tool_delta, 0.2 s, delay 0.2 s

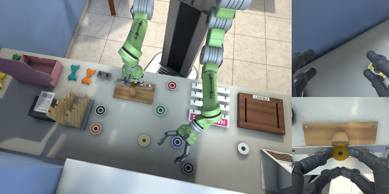R -57 875 428, 0 100 0, -98 0 18, 20, tips 17 -18 146, 18 18 146, -18 5 142, -18 -5 142. L 114 881 81, -66 50 -57, -65 0 76, 87, tips 18 52 147, 18 -52 147, -18 -51 147, -18 51 147. Base. Camera 1013, 1 93 36, 100 -1 0

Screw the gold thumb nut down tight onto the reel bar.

R500496499500501525485t501534481i500454469m500467477r500533476 L500500500t500499499i500500500m500500500r500500500 B500500500
